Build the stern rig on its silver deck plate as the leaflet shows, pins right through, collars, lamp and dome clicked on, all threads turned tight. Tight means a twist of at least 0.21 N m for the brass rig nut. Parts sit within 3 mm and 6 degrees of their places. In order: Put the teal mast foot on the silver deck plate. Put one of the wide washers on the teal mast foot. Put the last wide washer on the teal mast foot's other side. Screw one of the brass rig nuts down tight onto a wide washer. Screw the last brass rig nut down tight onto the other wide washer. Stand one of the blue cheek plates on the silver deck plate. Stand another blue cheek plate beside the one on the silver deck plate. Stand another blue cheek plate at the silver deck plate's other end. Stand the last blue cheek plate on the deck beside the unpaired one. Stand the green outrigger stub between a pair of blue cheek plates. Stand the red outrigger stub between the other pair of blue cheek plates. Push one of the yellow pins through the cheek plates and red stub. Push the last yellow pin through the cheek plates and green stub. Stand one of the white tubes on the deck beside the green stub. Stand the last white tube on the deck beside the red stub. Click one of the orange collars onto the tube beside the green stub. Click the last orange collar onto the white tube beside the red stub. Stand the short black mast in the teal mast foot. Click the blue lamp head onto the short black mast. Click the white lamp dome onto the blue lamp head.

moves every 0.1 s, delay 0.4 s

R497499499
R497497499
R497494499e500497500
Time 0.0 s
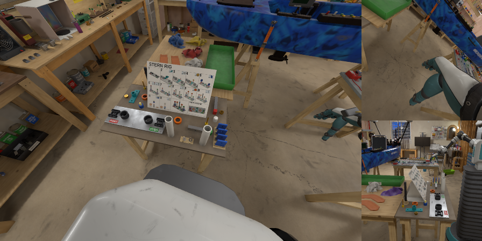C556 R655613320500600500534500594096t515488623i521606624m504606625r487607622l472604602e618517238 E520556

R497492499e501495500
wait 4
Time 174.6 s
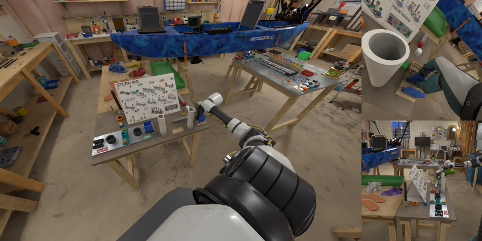C547 R535654412500600500464500593003t515536624i524555625m506554625r490541562l479540556e573600313 E459547

R499493499
R499485499
R496478500500501500500t501516494r499501499l500501499
R490475501500503500500
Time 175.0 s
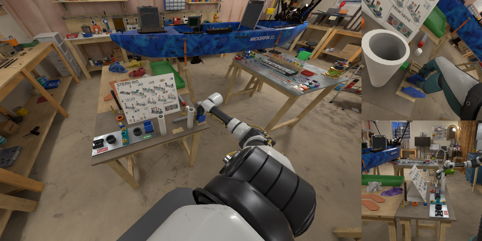C547 R535654412500600500464500593003t515536624i524555625m506554625r490541559l479540553e573600313 E459547

R478475503500507500500
R464477505500511500500
R452480505500514499500
R444481503499516499500
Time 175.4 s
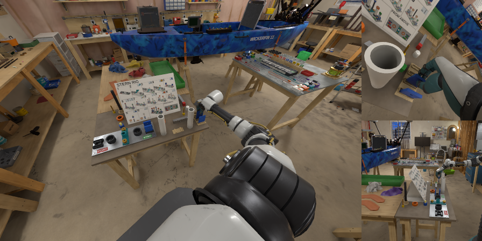C547 R534648412500600500465500594003t515536624i524555625m505553625r490542557l478541552e574598314 E459547

R444484500499516499500
R451486497499513499500
R463490496499510499500
R474492496499506499500
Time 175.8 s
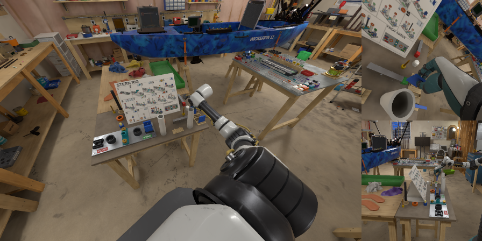C547 R519640414500600500480500598003t515536624i524554625m505553625r490542557l478541552e561604317 E459547

R485495497500503499500
R494496498
hold
hold
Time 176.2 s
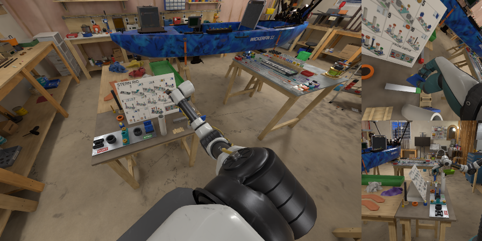C547 R502635413501600498497502600003t515536624i524554625m505553625r490542557l478541552e535611319 E459547

hold
hold
B501501503
B504505513
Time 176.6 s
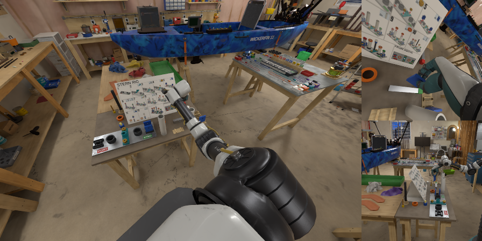C547 R499635413502600498499502600003t515536624i524554625m505553625r490542557l478541552e530611320 E459547

B508512528
B511518542
Rt500516494m500491495r500501499l500500499 B514523554
B517527564
B518530571
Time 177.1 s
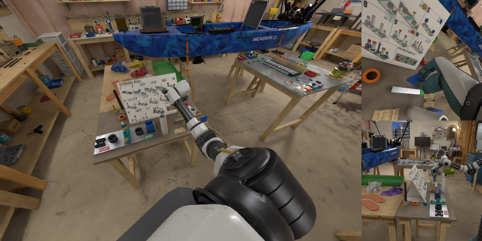C547 R498635413501600498499502600003t515536624i524554625m505553625r490542557l478541552e530611319 E459547

B518532574
B518532575
B518531574
B517528567
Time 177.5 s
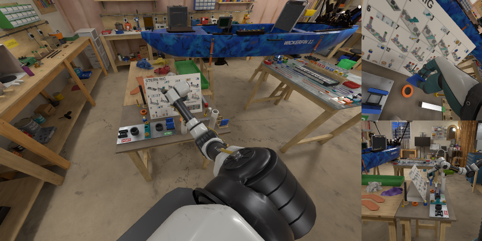C547 R498634413502600498499502600003t515536624i524554625m506553625r490543556l478541551e533611318 E459547

B515525559
B512520547
B509514535
B505508520
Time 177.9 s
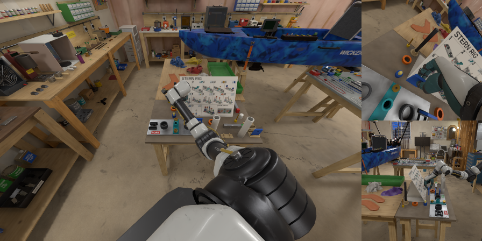C547 R499635413502600498499502600003t515536624i524554625m506553625r490543556l478541551e534611319 E459547

hold
hold
hold
hold
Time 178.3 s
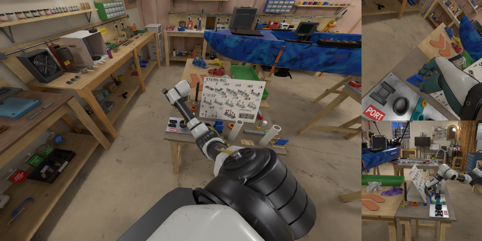C547 R500635413502600498499502600003t515536624i524554625m506553625r490543556l478541551e533611319 E459547

hold
R492502490500502501500
R488506481501505503500
R483511470501507506500
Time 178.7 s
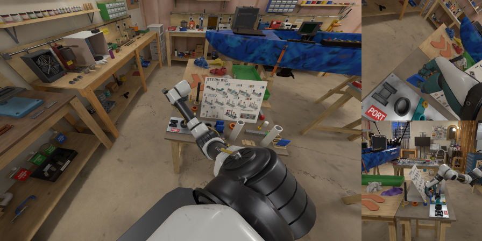C547 R499635413502600498499502600003t515536624i524554625m506553625r490543556l478541551e530611320 E459547

R480513464501509507500
R480514462501508507500
R482513466502507507500
R487511475501505505500
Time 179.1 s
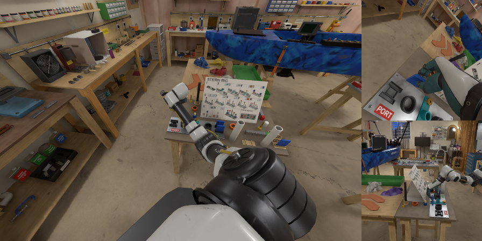C547 R496637409499600499503501600003t515536624i524554625m506553625r490543556l478541551e530613317 E459547

R492510483501504503500
R496505493
R499502497
hold
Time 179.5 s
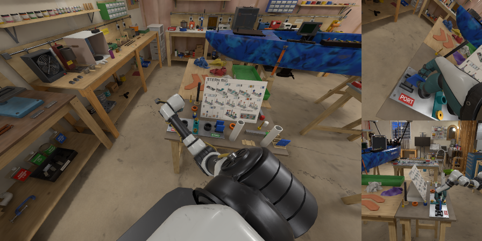C547 R488643395489599502514500599003t515536624i524554625m506553625r490543556l478541551e528622306 E459547

hold
hold
hold
hold
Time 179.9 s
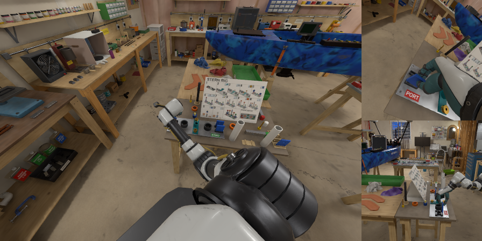C547 R486645393488599503516500599003t515536624i524554625m506553625r490543556l478541551e527624301 E459547

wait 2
R501501499500498500500
R502504500500496500500
R502506500
R501505499
R501503498
R502501498500500498500
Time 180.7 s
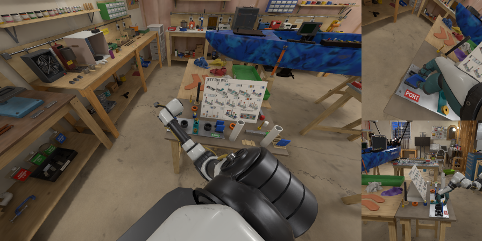C547 R487646393488599502514500599003t515536624i524554625m506553625r490543556l478541551e528624301 E459547

R500501499500500495500
R496502499499500492500
R493505500498500491500
R492506500499500492500
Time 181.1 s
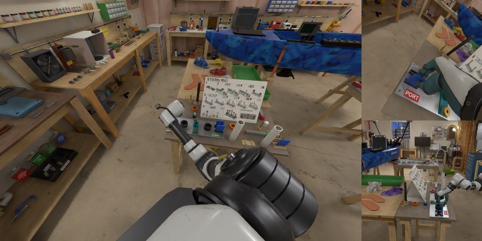C547 R487648393488599502513500599003t515536624i524554625m506553625r490543556l478541551e530624301 E459547

R495506499
R498504499
hold
hold
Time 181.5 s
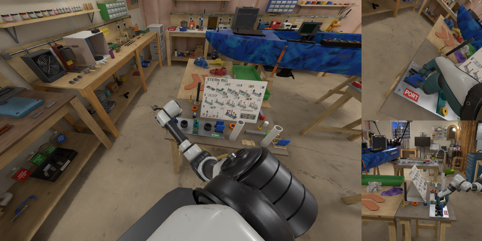C547 R486650393498600500512500599003t515536624i524554625m506553625r490543556l478541551e524624301 E459547

R500499498
hold
hold
hold
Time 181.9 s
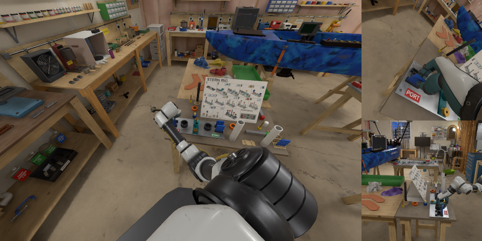C547 R486652393501600500512500599003t515536624i524554625m506553625r490543556l478541551e521624301 E459547

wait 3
R500499499
hold
hold
Rt500508498i499496499m500495498
Rt500501500i500500501m500499500
Rt500498500i500502500m500502500
Rt500496500i500504500m500504500
Ri500504499m500504499
Rm500503500
Rt500501500i500503500m500504500r500498504l501499504
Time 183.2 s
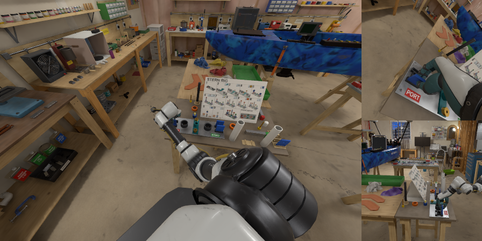C547 R486652393500600500512500599004t515535624i524554625m506554625r490543556l478541551e521624301 E459547

Rt500501500i500503501m500504501r500499504l500499503
R500492498r500498507l501498506
R500483499l500499503
R502476501500497500500r500500504
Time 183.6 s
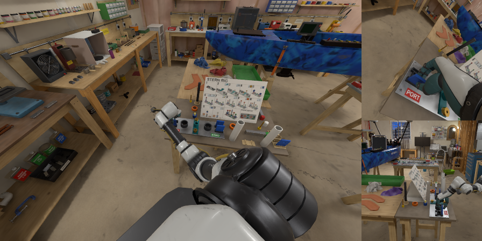C547 R486653393500600500512500599012t514531624i524558625m506558624r490543556l478541551e521624301 E459547

R507475505499491500500r500500502l500500502
R516477510499484501500r500500502
R525479516499478501500r500500502
R529481517500476500500r500500502l501500502
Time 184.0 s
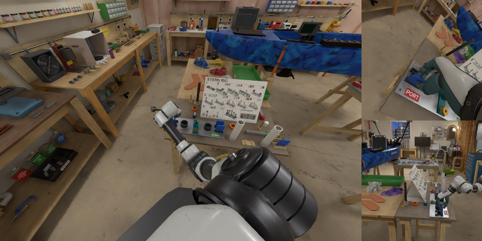C547 R486650393500600500512500599015t515532624i524561626m506561625r490540562l478539556e521624301 E459547

R529483516501477500500
R523486512501482500500
R517489509501487500500
R510492505500493500500
